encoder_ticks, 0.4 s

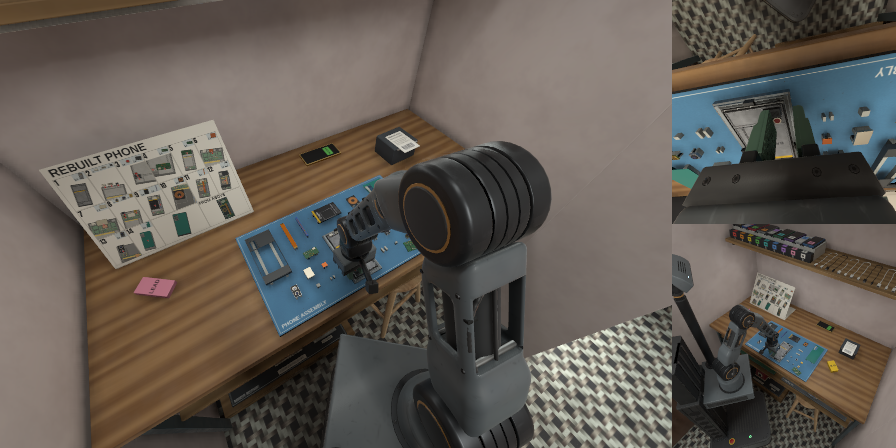R joints -33 24 127 -1 28 -7, 359 190 42, 1 0 -100, -65 76 -1, 24. Torso joints 526. Base. Head 10 53. Camera 13 179 696, 60 10 -80, 17 -99 0
1676,2326,3497,2037,2366,1967,24,526,0,0,2048,2157,2648

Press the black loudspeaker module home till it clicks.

1668,2340,3496,2038,2353,1975,24,526,0,0,2048,2157,2648
